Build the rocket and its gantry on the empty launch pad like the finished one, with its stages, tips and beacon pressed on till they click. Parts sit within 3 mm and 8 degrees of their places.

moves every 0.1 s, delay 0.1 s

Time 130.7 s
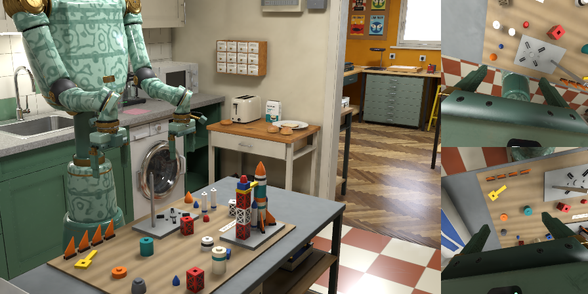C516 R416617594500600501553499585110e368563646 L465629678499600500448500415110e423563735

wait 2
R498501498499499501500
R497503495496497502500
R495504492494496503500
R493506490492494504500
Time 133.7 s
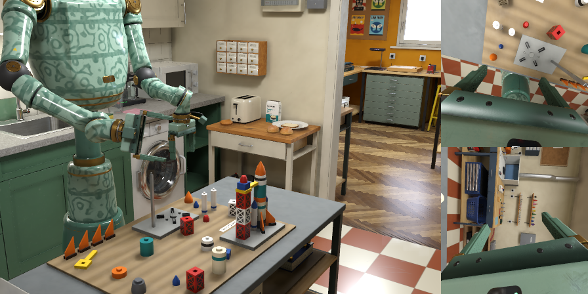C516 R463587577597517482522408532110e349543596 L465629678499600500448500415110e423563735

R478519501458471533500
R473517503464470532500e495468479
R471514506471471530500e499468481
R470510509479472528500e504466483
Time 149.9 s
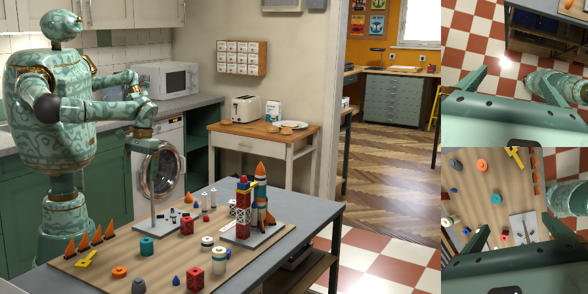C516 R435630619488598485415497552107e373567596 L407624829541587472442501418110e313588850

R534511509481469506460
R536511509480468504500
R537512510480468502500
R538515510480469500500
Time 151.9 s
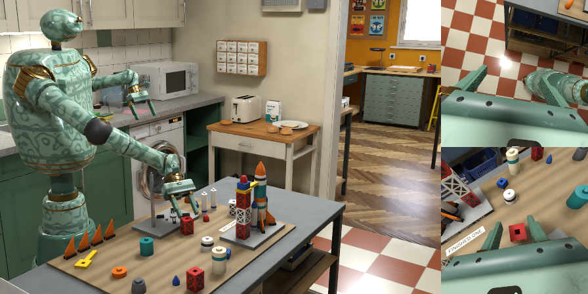C516 R472671629538565434414499449052e398595637 L407624829541587472442501418110e313588850

R499519500
R499518500
R500512500
R500507500
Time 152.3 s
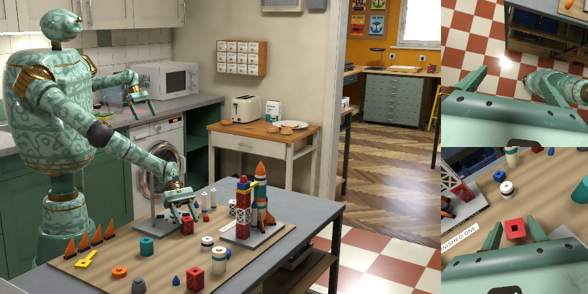C516 R472679629538565434414499449052e397599643 L407624829541587472442501418110e313588850

R500503501
hold
hold
R500500499500500500460
R500500499500500500460
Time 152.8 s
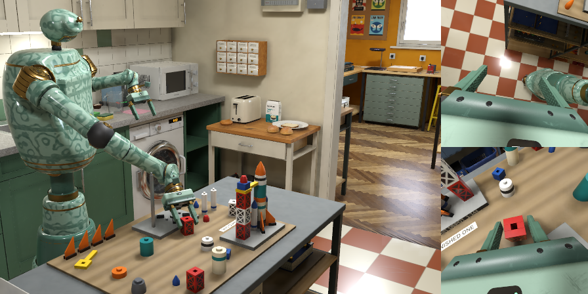C516 R472680629538565434414499449052e397600645 L407624829541587472442501418110e313588850

R500500500500500500460
R499499500500500500490
R499495500500500500490
R500487500500500500490
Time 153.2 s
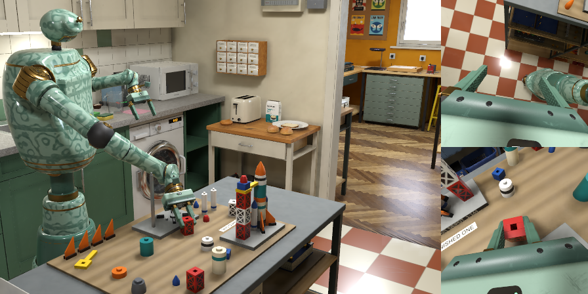C516 R472680629538565434414499449035e397600645 L407624829541587472442501418110e313588850

R500476500e502484480
R499466500e502478473
R498457500500499500500e500476470
R498451500e498475471
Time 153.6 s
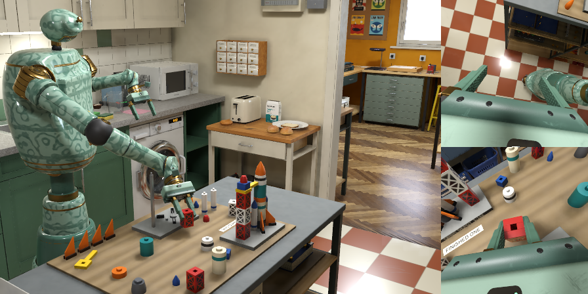C516 R472671629538565435414499449035e398594637 L407624829541587472442501418110e313588850

R497448500500499500500
R495448500500499500500
R492449501500497500500
R487450502500495500500
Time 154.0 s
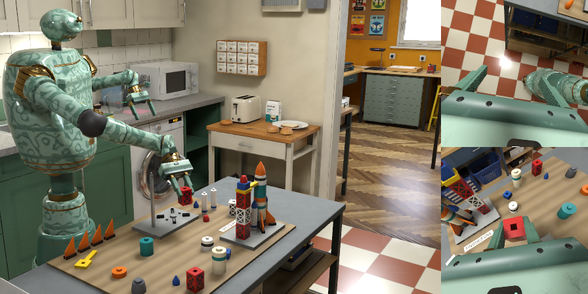C516 R470649630540566436415499447035e396584624 L407624829541587472442501418110e313588850

R482452502500493500500e487475472
R479454503499492501500
R475459504499490501500
R471467506500488500500
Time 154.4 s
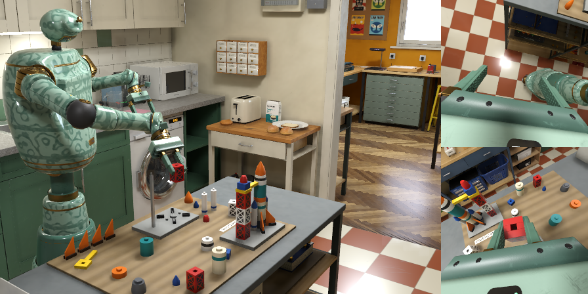C516 R463628631546566440421499438035e391574612 L407624829541587472442501418110e313588850

R468477506500487500500
R467486506500487501500
R471493505500489501500
R477497505500491500500
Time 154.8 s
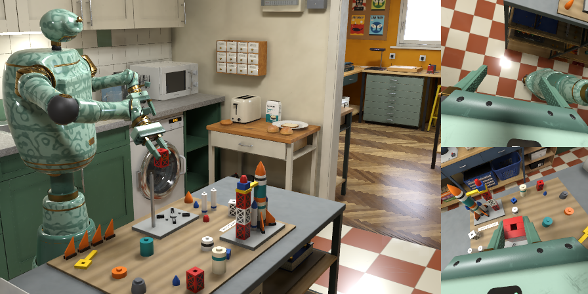C516 R450618633557566451435499424035e380569601 L407624829541587472442501418110e313588850

R484504504500493500500
R491512502
R497516500500499500500
R499514500
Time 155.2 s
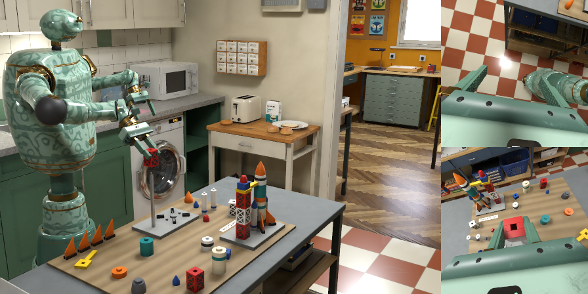C516 R443619635562566457443500418035e374569597 L407624829541587472442501418110e313588850

R499509500
hold
hold
hold
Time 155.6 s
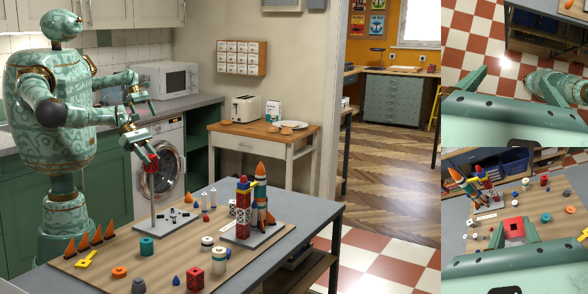C516 R442623635562566457443500418035e373571597 L407624829541587472442501418110e313588850

hold
R501501500
R502503500
R501505500
R500507500
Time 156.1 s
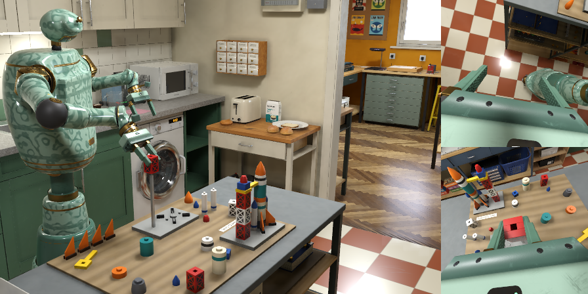C516 R443624635562566457443500418035e374571598 L407624829541587472442501418110e313588850

R500509500
R500509500
hold
hold
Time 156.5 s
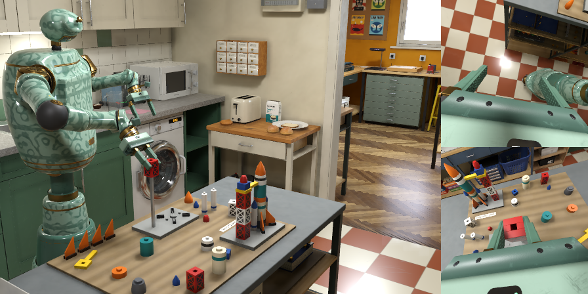C516 R443628635562566457443500418035e374573598 L407624829541587472442501418110e313588850

R500500500
hold
R500502500
R500510500
R500519500
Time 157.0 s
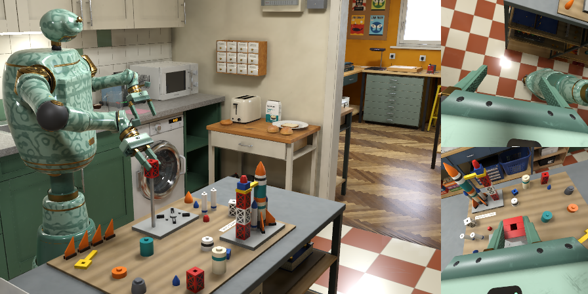C516 R443628635562566457443500418035e374573598 L407624829541587472442501418110e313588850

R500528500
R500535500e504512506
R500538500
R500538500
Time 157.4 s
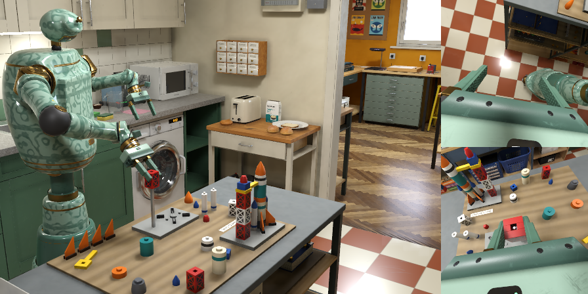C516 R443640635562566456442500418035e375578600 L407624829541587472442501418110e313588850

R500538499
R500537499
R500537500
R500537500
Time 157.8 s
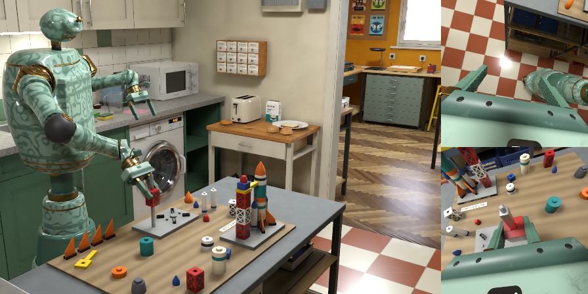C516 R443657635562566456442500418035e377585604 L407624829541587472442501418110e313588850

R500535500
R500531500e505512511
R500524500e505508509
R500517499500499501512
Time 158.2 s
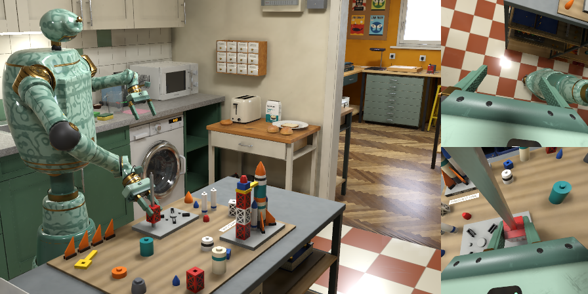C516 R442672635562566456442500418035e378592609 L407624829541587472442501418110e313588850

R500508499
R499502500500500500500
R499500501
R499498501
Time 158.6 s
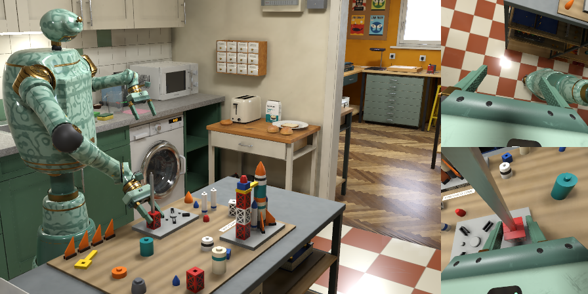C516 R442676634561566457443499418047e379594611 L407624829541587472442501418110e313588850

R500491500
R500482500
R500472499
R500463500
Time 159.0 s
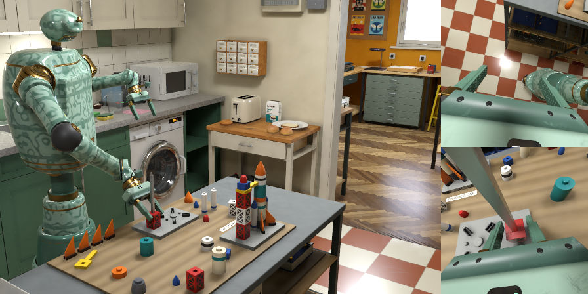C516 R442673635562566457443500418047e379592609 L407624829541587472442501418110e313588850

R500457500
R500455500e497478487
R500453499
R500453499
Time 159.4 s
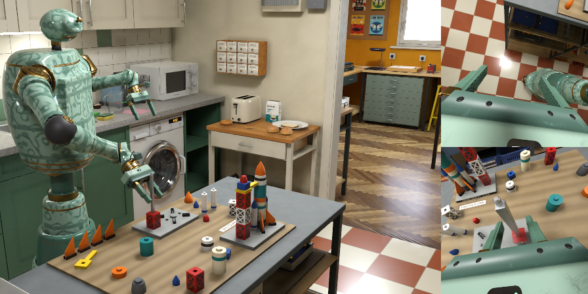C516 R442655635562566457443500418047e377584604 L407624829541587472442501418110e313588850

R500455500
R500458500
R501464500
R501471500
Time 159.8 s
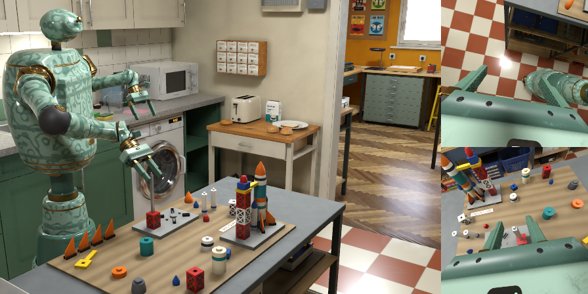C516 R443635635562566457443500418047e374576599 L407624829541587472442501418110e313588850

R500480499
R500487499
R500494500
R500498500
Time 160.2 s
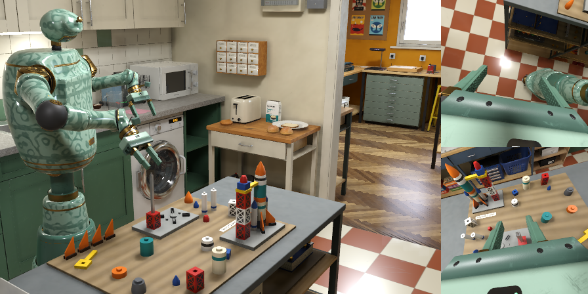C516 R443626635562566457443499418047e374572598 L407624829541587472442501418110e313588850

hold
hold
B500498503
B501493513
B502486528
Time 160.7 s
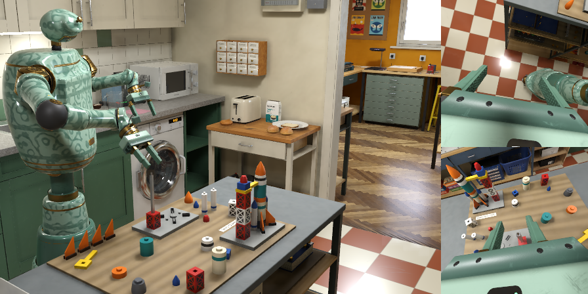C516 R443625635562566457443499418047e374572598 L407624829541587472443501418110e313588849

B504478542
B505472553
B506467562
B507464569
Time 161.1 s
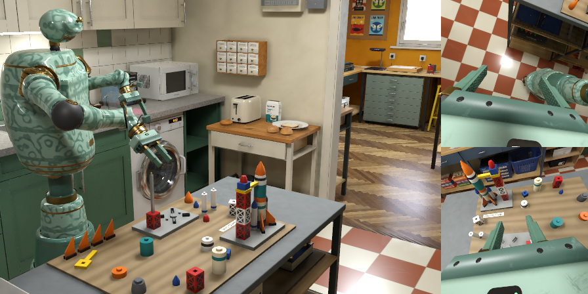C516 R454626640566566464453499412047e389572595 L395624829544587477452501412110e300588838

B508462573
B508462573
B508464569
B507467563
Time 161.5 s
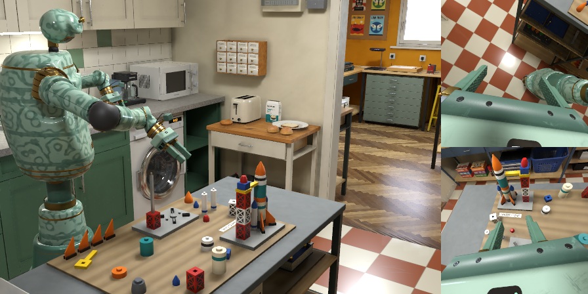C516 R471626652572566479473499404047e418572594 L374624824548587487472501404110e279588812

B505472555
B504477544
B503484530
B501492515
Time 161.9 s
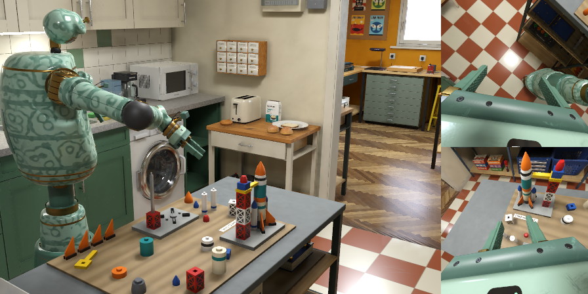C516 R484626664575566492490499401047e441572598 L358624817550587495489501401110e266588790

hold
hold
hold
hold
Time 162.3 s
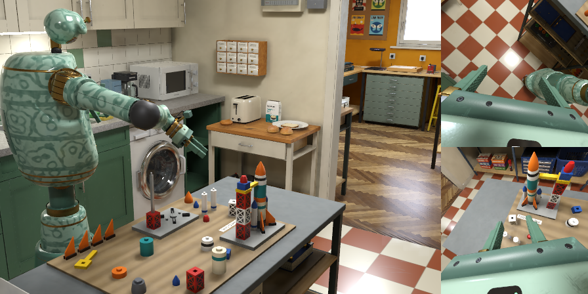C516 R485626666575566494492499400047e444572599 L356624816550587496492501400110e265588786

R501500499
R502497500
R503496501500501501500
R509504502501502504500
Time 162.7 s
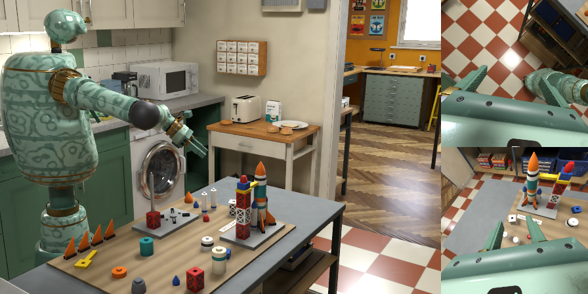C516 R486625666575566494492499400047e444572599 L356624815550587496491501400110e265588786

R516516503501502506505
R522527503501503507500
R526534504501504509500
R527538505502504510500
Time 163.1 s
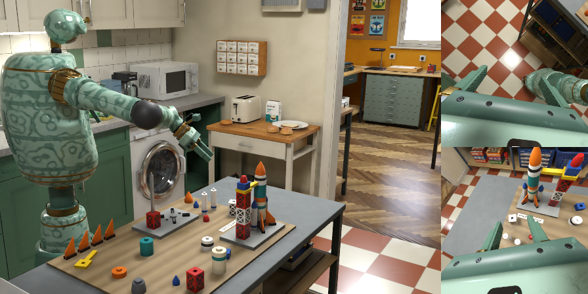C516 R492631667569571492489500401052e445573602 L356624816550587496491501400110e265588786

R526539505502504510500
R526541504502504509500
R525541504502504509500
R523540504502504508500
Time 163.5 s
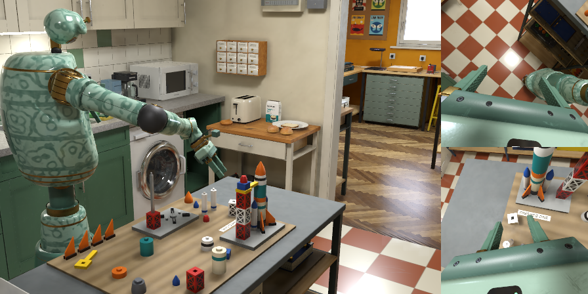C516 R504649669558581489482500402052e448579612 L356624816550587496492501400110e265588786

R519537504502503507500
R514531503501502505500
R510525502501501503500
R505519501
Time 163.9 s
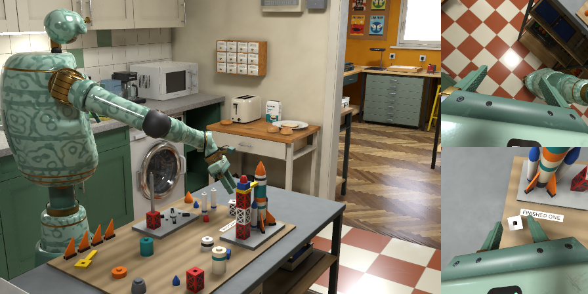C516 R512664671548587488477500403052e449585624 L356624816550587496492501400110e265588786

R501512500
R499506500500500500500
hold
hold
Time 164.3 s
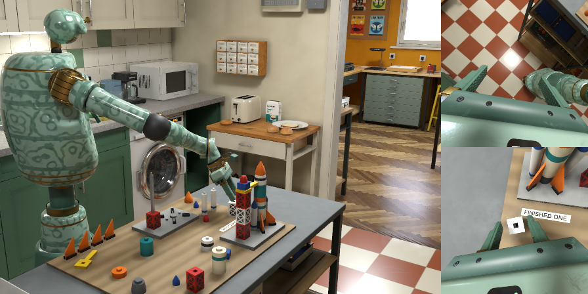C516 R514671671547587488476500403052e448589628 L356624816550587496491501400110e265588786

hold
R500504500
R500510500
R500516500
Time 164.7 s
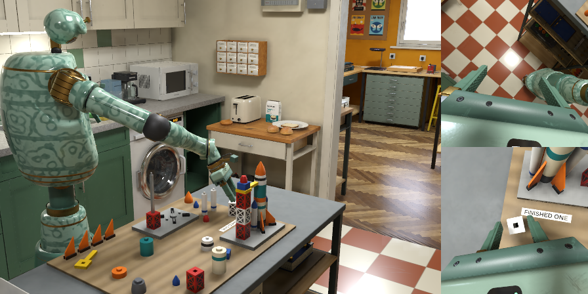C516 R513672672547587489476500403052e448589628 L356624816550587496491501400110e265588786

R500518500
R499517500
R499512500
R500507500
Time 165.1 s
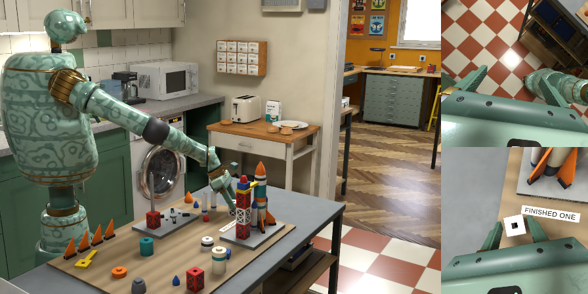C516 R513679672547587488476500403052e446593632 L356624816550587496491501400110e265588786

R500503500500500500460
R500501499500500500460
R500500499500500500460
R500500499500500500490
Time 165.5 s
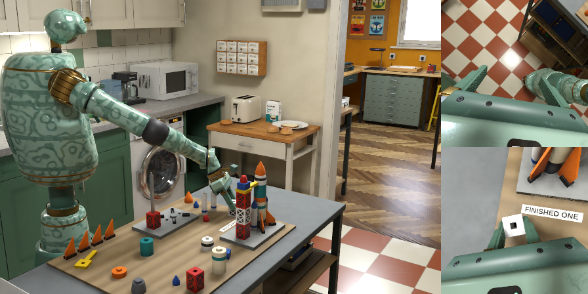C516 R513681672547587489477500403035e446594633 L356624816550587496491501400110e265588786

R500498499500500500490
R500492499500500500490
R499484500500501500500
R493478497500505500500e505486487
R486475492500511500500e505484483
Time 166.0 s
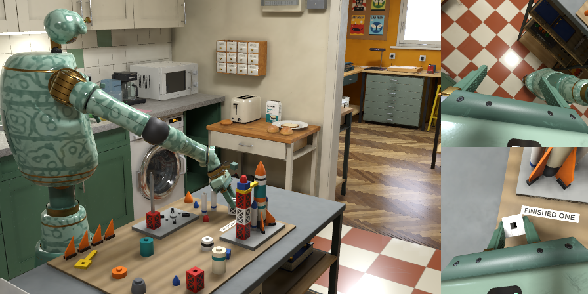C516 R513677671547587488476500403035e447592631 L356624816550587496491501400110e265588786

R478471487500517500500
R471466484500522501500
R466463482500526501500
R463462480500529501500
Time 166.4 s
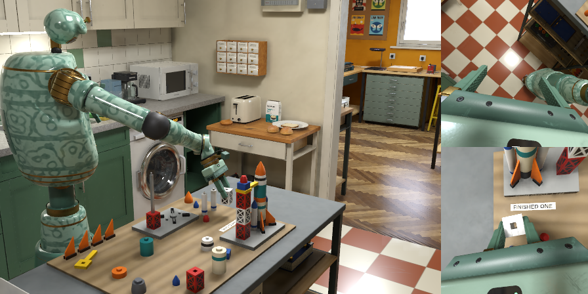C516 R504665666543587478455500411035e448586622 L356624816550587496491501400110e265588786

R462462479499530501500e503480486
R461463479499530501500e503477487
R460464480499530501500e503476489
R459465480499531501500e502474489
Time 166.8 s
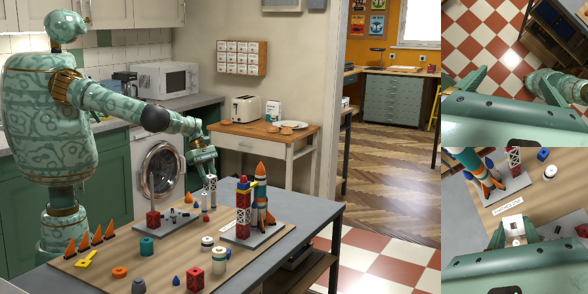C516 R488648658530587462422499438035e449577614 L356624816550587496491501400110e265588786

R459465480499531501500e501470488
R459466481500531501500
R458466481500531501500
R458466481499531501500
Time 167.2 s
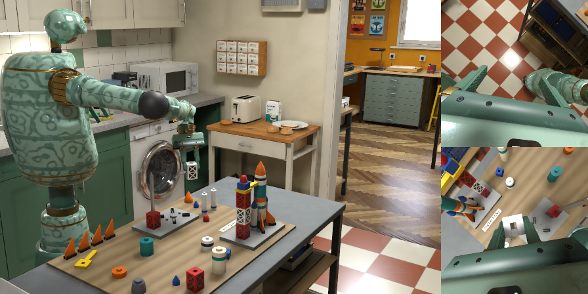C516 R471633649510587452403499478035e449565608 L356624816550587496491501400110e265588786

R457468482499532502500
R458471482500532502500
R460479484500530501500
R464488486499527501500
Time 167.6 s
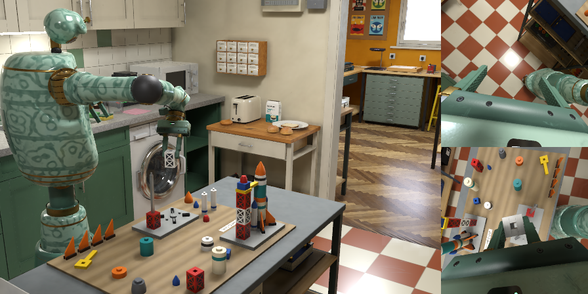C516 R453619641487587452403498523035e445552599 L356624816550587496491501400110e265588786

R470495488499522501500
R477500491500517501500
R486508495500511501500
R493515498500505501500
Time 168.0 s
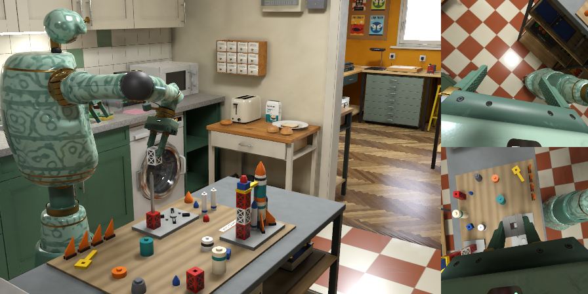C516 R440616636471586458416498553035e440550591 L356624816550587496491501400110e265588786

R498516499500502500500
R499512500
hold
R500501500
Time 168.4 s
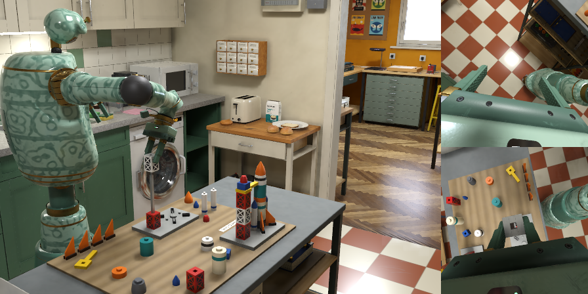C516 R439622635469586459418498558035e440553591 L356624816550587496491501400110e265588786

hold
hold
R499501499
R499502499
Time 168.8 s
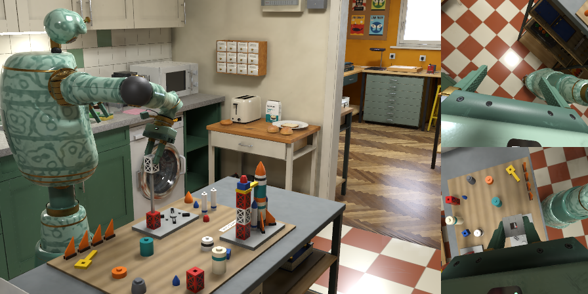C516 R439623635469586459418498558035e440553591 L356624816550587496491501400110e265588786

R499505499
R500507500
R500509500
R500509500
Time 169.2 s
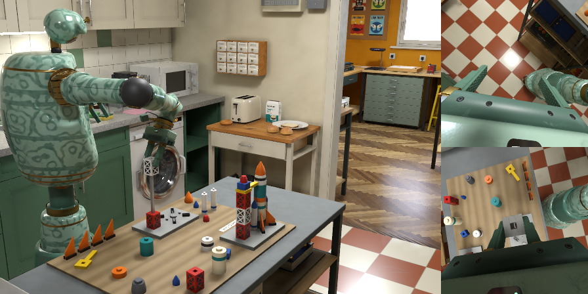C516 R438625635469586459418498558035e440554591 L356624816550587496491501400110e265588786

hold
R500501500500500500500
hold
hold
R500508499
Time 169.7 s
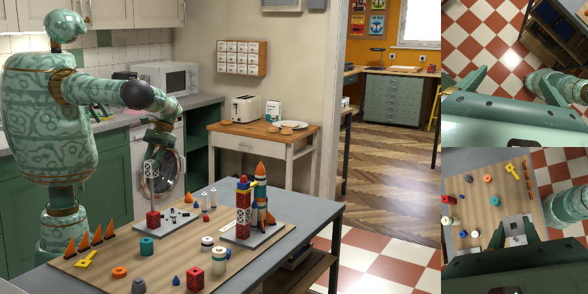C516 R438627635468586459418497558035e440555591 L356624816550587496491501400110e265588786

R500517499
R500525500
R501530500
R500533500
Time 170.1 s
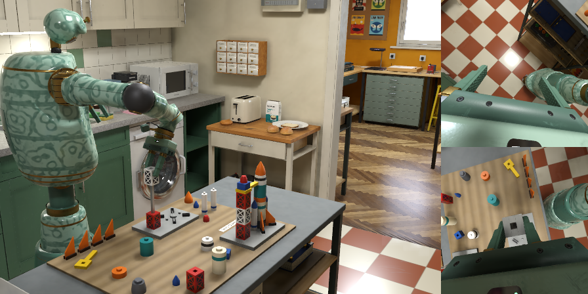C516 R438636635468585459418497558035e441558592 L356624816550587496491501400110e265588786

R500534500
R500534500
R500532500
R500529500
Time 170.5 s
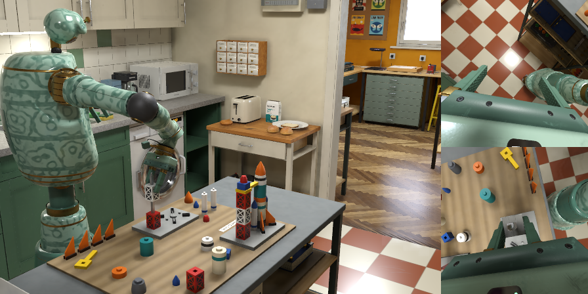C516 R438651635468585459419497558035e443566596 L356624816550587496491501400110e265588786

R500526500
R500520500
R500513499500500500512
R500506500
